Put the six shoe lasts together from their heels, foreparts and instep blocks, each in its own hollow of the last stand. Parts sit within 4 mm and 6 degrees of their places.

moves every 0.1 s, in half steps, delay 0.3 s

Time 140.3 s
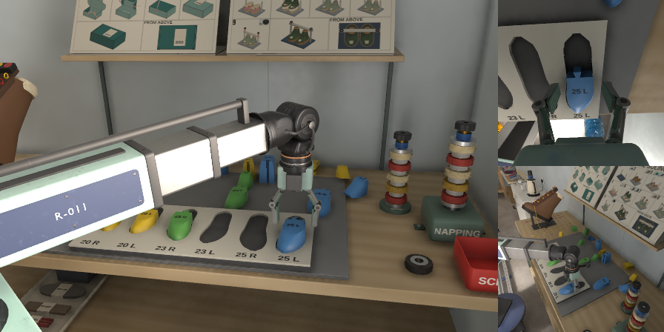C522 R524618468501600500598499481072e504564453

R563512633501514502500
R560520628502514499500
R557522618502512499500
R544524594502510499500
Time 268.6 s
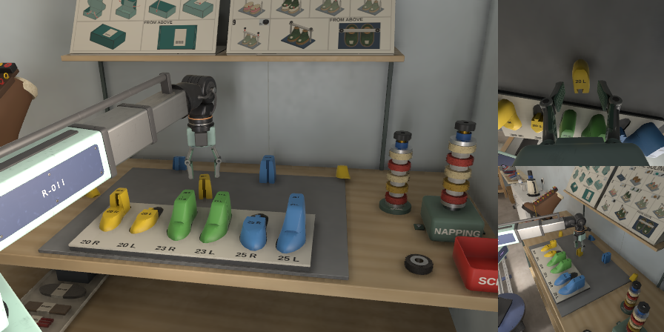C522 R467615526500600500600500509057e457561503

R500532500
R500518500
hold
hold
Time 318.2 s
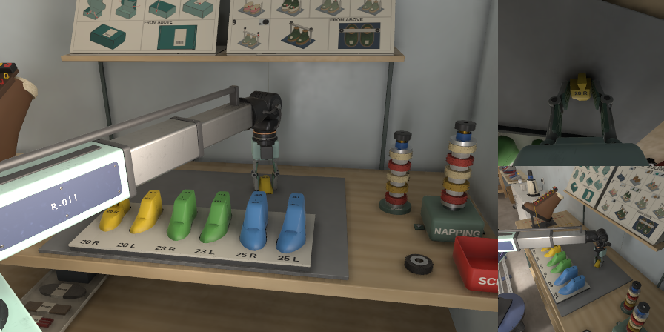C522 R509628536500600500600500508037e495571515

R500496500
R497488500
R485478497
R467470490500502500500
R434466482499504498500
R404462473499506498500
R377458463499508496500
R363456456499510496500
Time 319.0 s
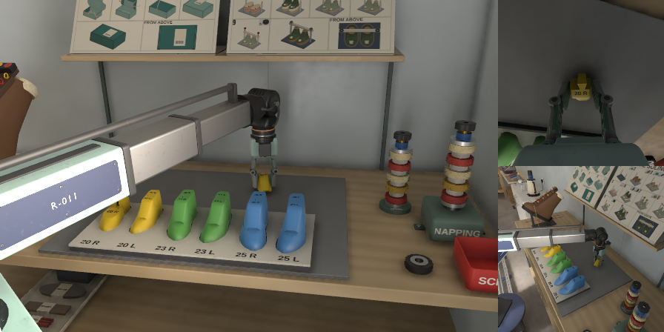C522 R507625535500600500600500508037e493569514

R356456449499512496500
R353458446499512496500
R355460442499512496500
R357462441499512496500
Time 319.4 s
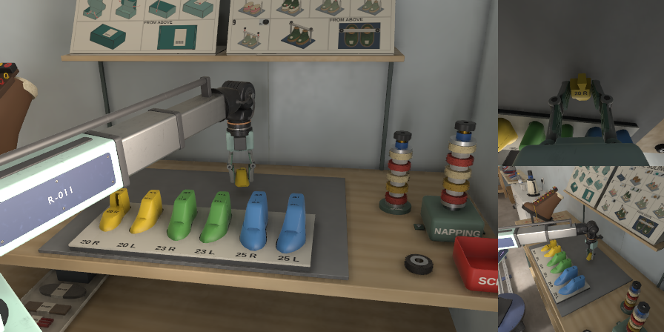C522 R490618530502600500600498503037e476563508

R359464437499512496500
R361468433499510496500
R360474428498510497500
R363480426499510496500
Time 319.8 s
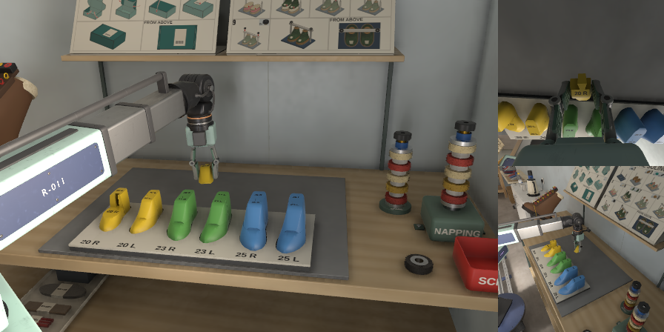C522 R466612520505600499600495497037e453558498

R363488423499510496500
R367494421499512496500
R375502422500512497500
R386506426500510497500
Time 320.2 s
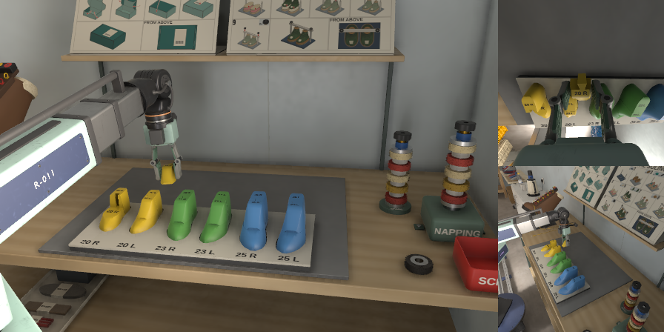C522 R444607509508600499599492491037e431554486

R410512438499508498500
R436514456
R463512475
hold
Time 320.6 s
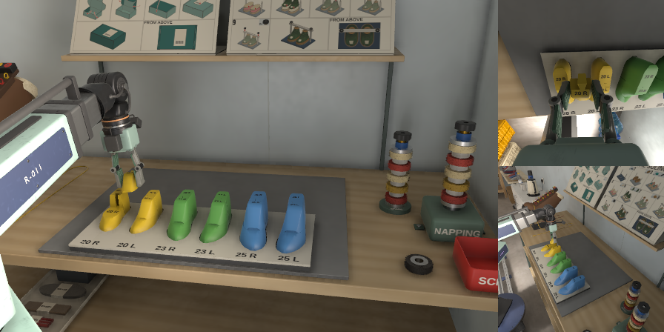C522 R423607496511599498598489484037e412555473

R495502496
hold
hold
hold
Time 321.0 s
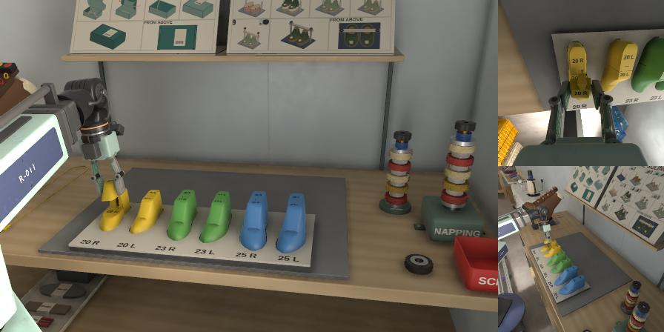C522 R415609490511599497598489482037e406557467

hold
R501504502502500499500
R501510502
R501514502
R498512501
R497508502
R495506506
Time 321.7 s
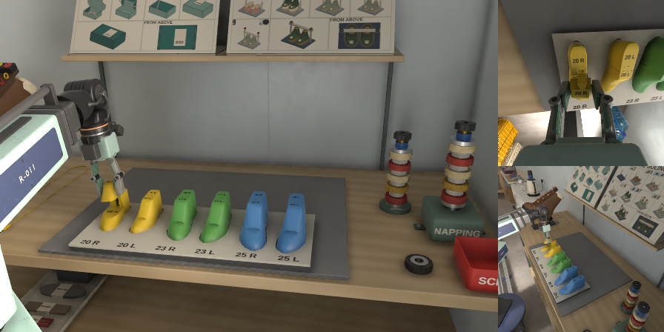C522 R415609490511599498598489482037e405557467

R496506505501500504500
R500506503503500510500
R504506499503500518500
R506506498504500522500
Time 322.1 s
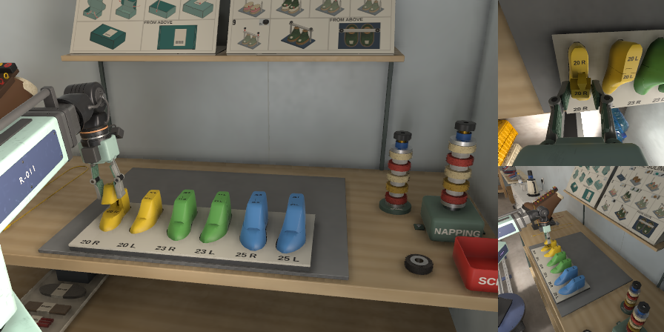C522 R414611491511599498598488482037e405558467

hold
hold
hold
hold
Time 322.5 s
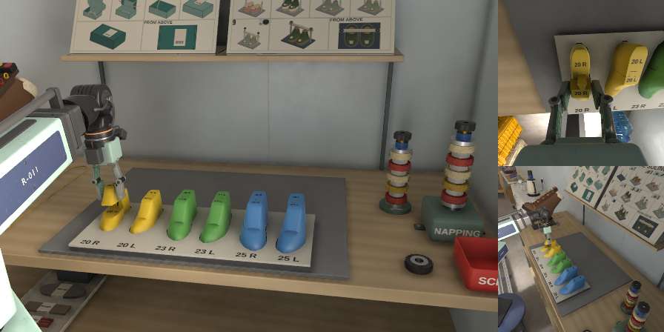C522 R415612491504600499598496482037e409559467

hold
R500512500
R500522500
R500532500
R500532500
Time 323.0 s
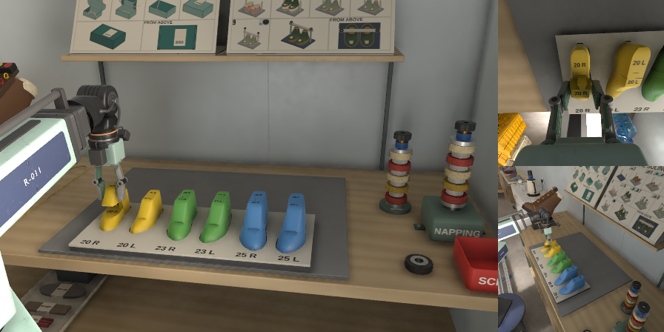C522 R415612491500600500598500482037e411559467

R500528500
R500520500500500500517
R500512500
hold
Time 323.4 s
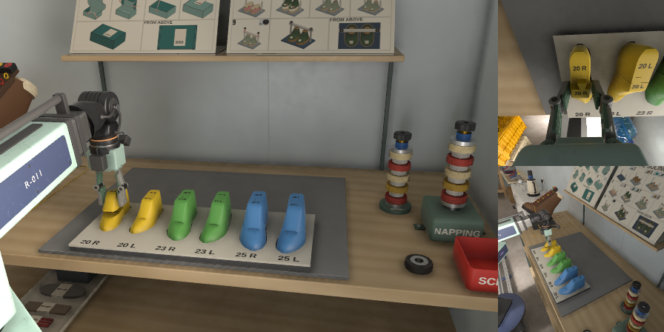C522 R415616491500600500598500482037e411562467

hold
hold
hold
R499484498
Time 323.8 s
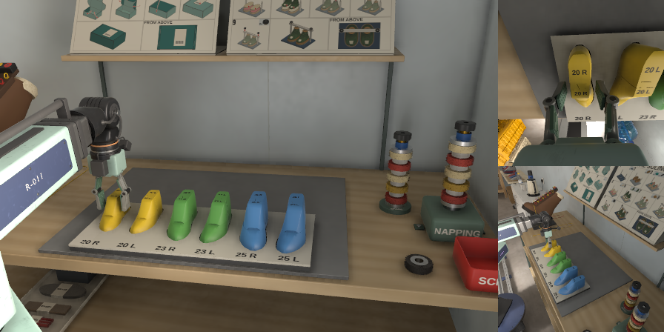C522 R415619491500600500598500482054e411565466

R498464494
R498444487
R497430482
R497424480
R497422480500500500540
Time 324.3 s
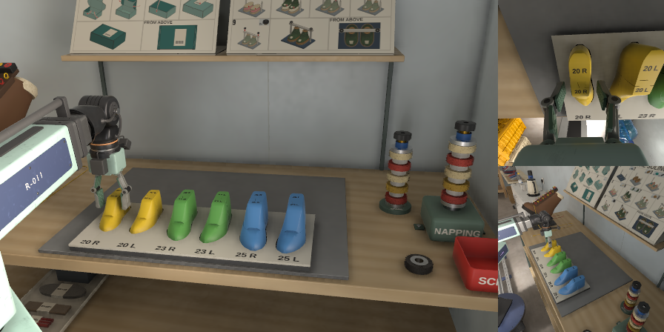C522 R415617491500600500598500482054e411563466

R497428482500500500540
R498438487500500500540
R498460491500500500527
R499478496
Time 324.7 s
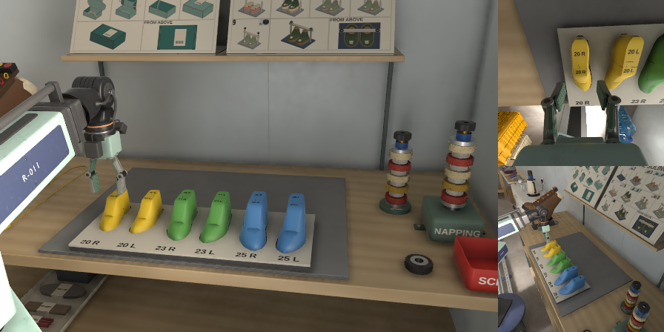C522 R414605488500600500598500482055e410554464

hold
R500498500
hold
hold
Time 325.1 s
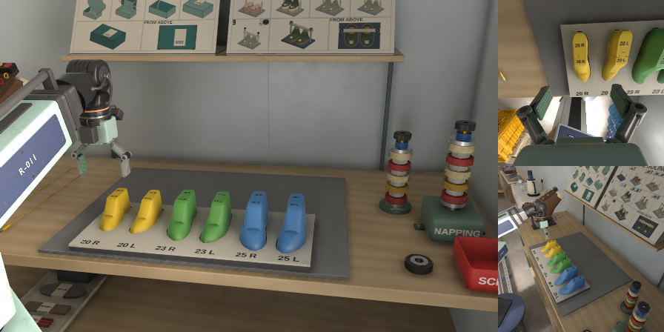C522 R414597486500600500598500482096e410547462

hold
hold
hold
hold
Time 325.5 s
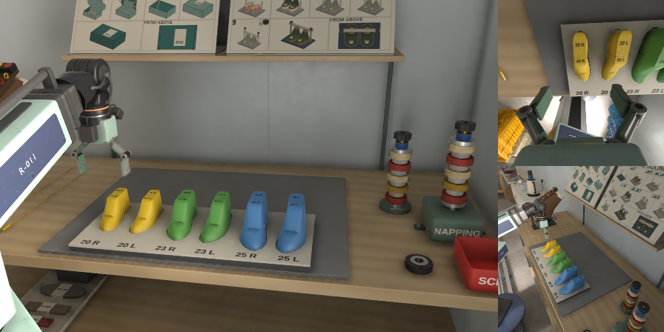C522 R414597486500600500598500482096e410547462

hold
hold
hold
hold
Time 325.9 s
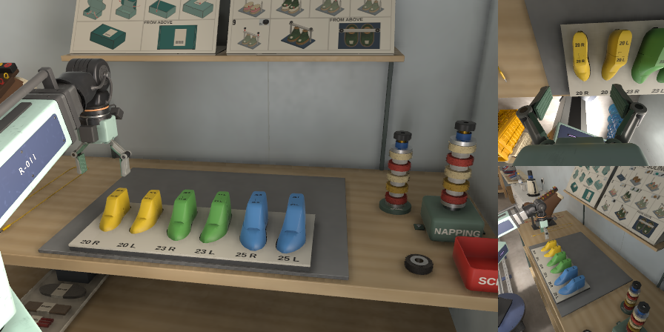C522 R414597486500600500598500482096e410547462

done
